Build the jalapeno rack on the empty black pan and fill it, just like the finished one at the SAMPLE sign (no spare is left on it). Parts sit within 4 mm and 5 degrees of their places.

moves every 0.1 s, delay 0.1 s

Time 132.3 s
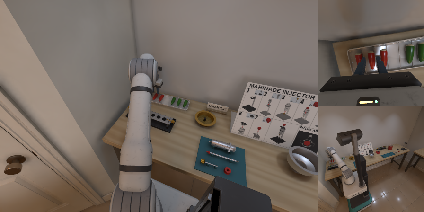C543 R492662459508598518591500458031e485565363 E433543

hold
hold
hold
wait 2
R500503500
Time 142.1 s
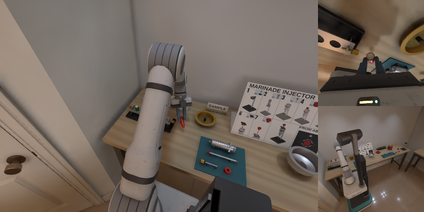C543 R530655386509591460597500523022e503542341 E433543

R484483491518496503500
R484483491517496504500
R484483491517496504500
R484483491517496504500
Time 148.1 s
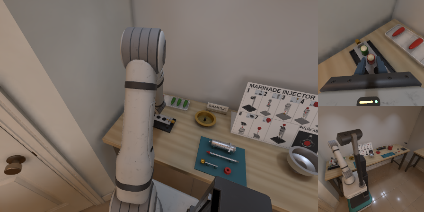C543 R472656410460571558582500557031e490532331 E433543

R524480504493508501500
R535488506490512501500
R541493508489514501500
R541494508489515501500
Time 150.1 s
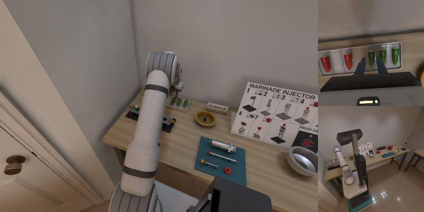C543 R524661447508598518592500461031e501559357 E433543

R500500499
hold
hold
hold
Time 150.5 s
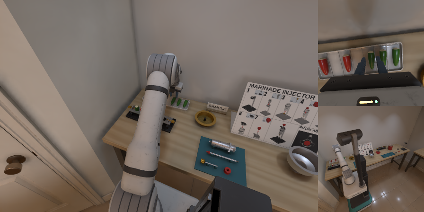C543 R524662447507598518592500460031e501559357 E433543

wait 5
R500502501
R501506501500501500500
R501512501
R501516501501501499500
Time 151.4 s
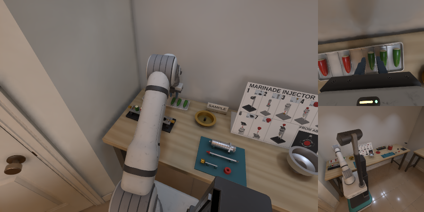C543 R525664447508598518592500460031e501561358 E433543

R500517500
R500515500500501500500
R500508500
hold
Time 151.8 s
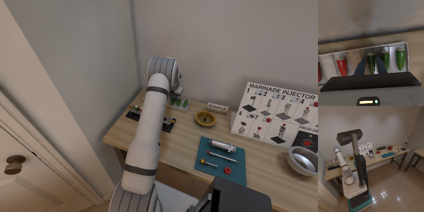C543 R525670447508598518591500459031e502563360 E433543

hold
R500500500500500500497
hold
hold
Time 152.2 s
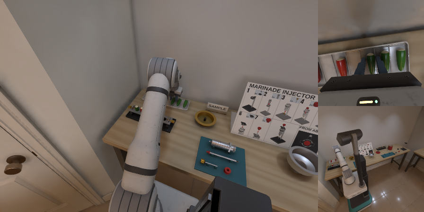C543 R525670447508598518591500459028e502563360 E433543

R500499500500500500497
hold
R500500500500500500497
hold
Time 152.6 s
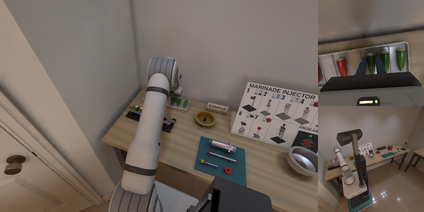C543 R525670447508598518591500459023e502563360 E433543

R500500500500500500497
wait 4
R500494500
R500486499500499500500
R501476494500498500500
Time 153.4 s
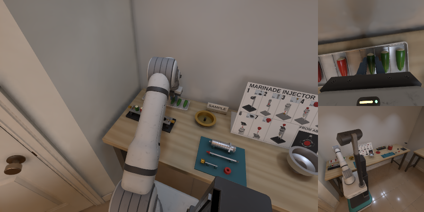C543 R525668447508598518591500459022e502562359 E433543

R503469486500495500500
R506465475500492500500
R508466465500489500500
R509471460500488500500
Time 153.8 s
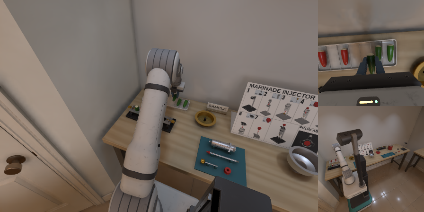C543 R527654437506598520595500470022e502549348 E433543

R509478457499487500500
R510488454499487500500
R510496452500488500500
R511505452500488500500
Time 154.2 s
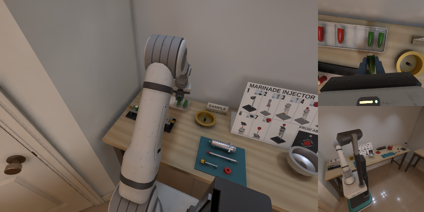C543 R531648418502598521599500488022e503537334 E433543

R510514455499487500500
R509524459499487500500
R508531462499488500500
R507534467500490500500
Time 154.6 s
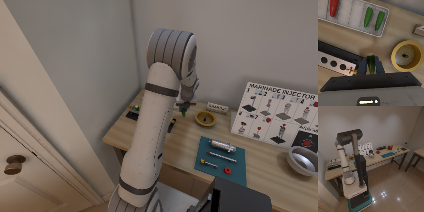C543 R535657399498598520600500507022e507534328 E433543

R506534473500491500500
R504529484
R502521494499498499500
R500513499
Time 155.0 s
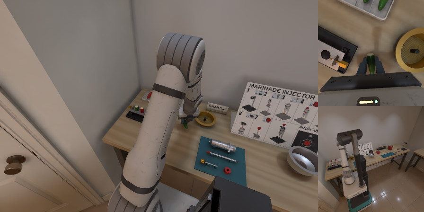C543 R537669392497598520599500515022e512537331 E433543

R499507501500500500500
hold
hold
hold
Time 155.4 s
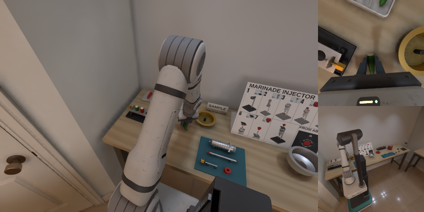C543 R537671392497598520599500515022e512538332 E433543

R500500500500500500509
hold
hold
hold
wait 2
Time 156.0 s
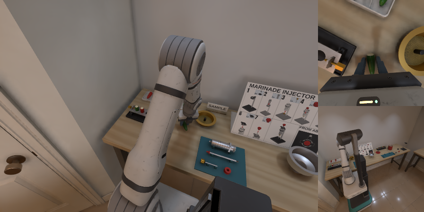C543 R537671392497598520599500515031e512538332 E433543

R500500500498500500500
R500500500495500499500
R499500500490500499500
R499499500485500498500
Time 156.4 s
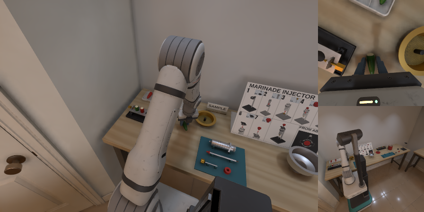C543 R537671392498599512599500515031e512539334 E433543

R500499499483500497500
R501499499482500497500
R501499500482500497500
R500499500482500497500
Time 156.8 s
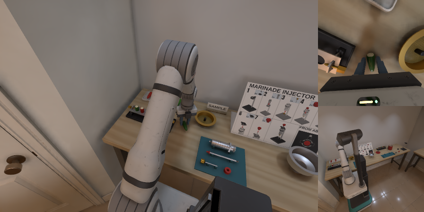C543 R537671392502599486599500515031e510545341 E433543

R500499499483500497500
R500499499483500498500
R500499499482500498500
R500500499482500497500
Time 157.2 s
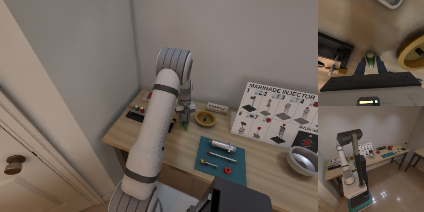C543 R537670391506592461599500515031e510553350 E433543

R499500500482500497500
R500499499482500498500
R500500499485500498500
R500500499488500498500
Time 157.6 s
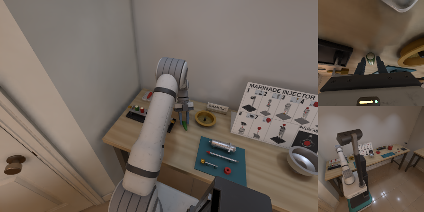C543 R537670391509579439599500515031e509565358 E433543

R500499500492500499500
R500500500
hold
R500500499500500500497
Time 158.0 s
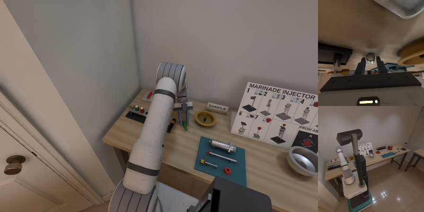C543 R537670391510574433599500515031e509568361 E433543

hold
hold
R500499500500500500497
hold
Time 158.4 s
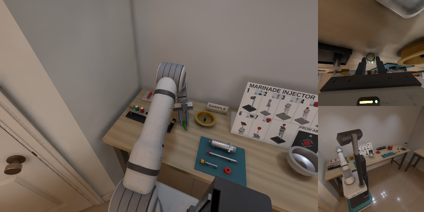C543 R537670391510574433599500515025e509568361 E433543

R500500500500500500497
hold
R500500500500500500497
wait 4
R500494500
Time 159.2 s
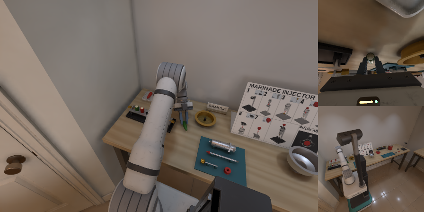C543 R537670391510574433599500515022e509568361 E433543

R499486500501499500500
R497478498504499501500
R495475495507499501500
R491475492511498502500
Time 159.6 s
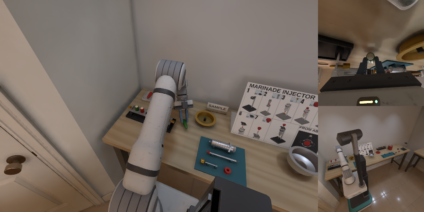C543 R536663390510577436599501516022e508560356 E433543

R488477490515496503500
R486478489517496504500
R486478489517496504500
R486478489517496504500
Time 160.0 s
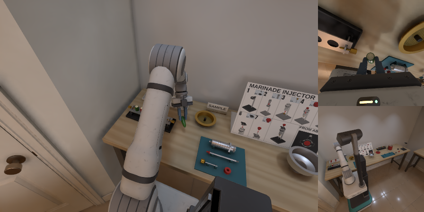C543 R531653386509589456598501522022e503541340 E433543

R486477489518496504500
R486477489518497504500
R486477489517497504500
R486477490517496504500
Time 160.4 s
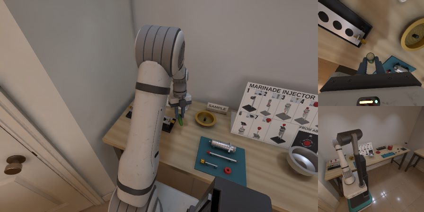C543 R525644381505598481596500527022e497527320 E433543

R485477490517496504500
R484478489517496505500
R482481490516496506500
R477487491516496507500
